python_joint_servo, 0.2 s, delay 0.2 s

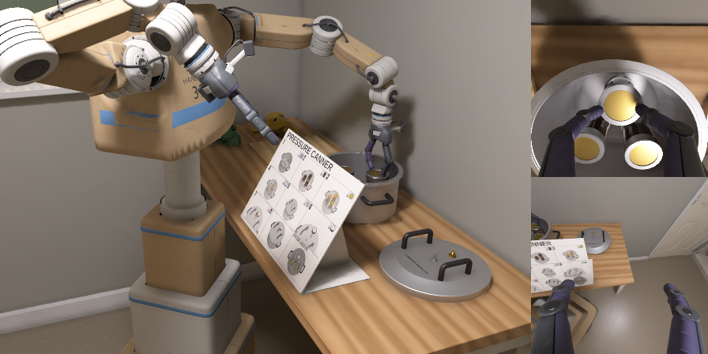R joints 18 107 23 142 -64 17 -142, 344 -339 466, 62 26 -74, 47 -88 8, 126, tips 0 -74 146, 0 74 147. L joints 89 28 -123 54 -61 17 -106, 482 369 123, 1 0 -100, 68 -74 0, 46, tips 0 31 146, 0 -31 146. Torso joints 655. Base. Camera 646 -1271 801, -28 87 -40, 95 31 1
right.servo_j([0.311, 1.865, 0.408, 2.471, -1.123, 0.303, -2.486])
right.gripper.move(0.126)
right.move_thumb(0.000, -0.074, 0.146)
right.move_index(0.000, 0.074, 0.147)
left.servo_j([1.552, 0.487, -2.139, 0.950, -1.064, 0.302, -1.848])
left.gripper.move(0.046)
left.move_thumb(0.000, 0.031, 0.146)
left.move_index(0.000, -0.031, 0.146)
torso.move(0.655)
base.move(0.000, 0.000, 0.000)

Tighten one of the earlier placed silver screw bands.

right.servo_j([0.300, 1.871, 0.408, 2.466, -1.115, 0.299, -2.488])
left.servo_j([1.523, 0.477, -2.148, 0.922, -1.032, 0.307, -1.868])
left.gripper.move(0.027)
left.move_thumb(0.000, 0.024, 0.144)
left.move_index(0.000, -0.021, 0.144)
